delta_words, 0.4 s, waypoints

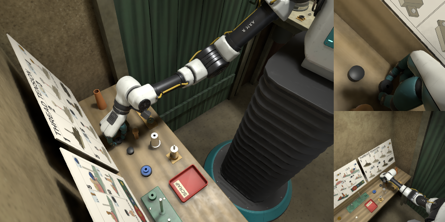R -196 754 420, 0 100 0, -71 0 -71, 12, tips 16 27 124, 15 65 125, 7 45 63, -10 43 56, -22 42 51. Base. Camera 774, -1 80 59, 100 1 0

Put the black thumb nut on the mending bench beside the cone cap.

R right 1 down 3 near 1 tipaway 0 close 12t501510498i501489497r500500500l500500500 B500500500
